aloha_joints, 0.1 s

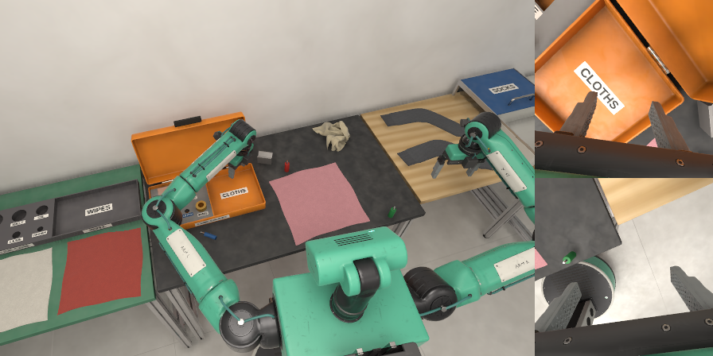R joints 143 80 -113 107 -72 116 -146, 430 -501 233, -1 0 -100, -10 -100 0, 110. L joints 95 32 -83 84 84 -104 98, 676 197 105, 8 15 -99, 73 -68 -4, 64. Torso joints 455. Base. Camera -169 224 1142, 60 -10 -79, -17 -98 0
[1.657, 0.555, -1.449, 1.466, 1.463, -1.810, 1.709, 0.58, 2.503, 1.404, -1.978, 1.865, -1.265, 2.020, -2.542, 1.00, 0.455, 0.000, 0.000, 0.000]

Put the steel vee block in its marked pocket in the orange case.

[1.681, 0.405, -1.485, 1.377, 1.465, -1.811, 1.902, 0.58, 2.504, 1.402, -1.977, 1.863, -1.263, 2.021, -2.542, 1.00, 0.454, 0.000, 0.000, 0.000]
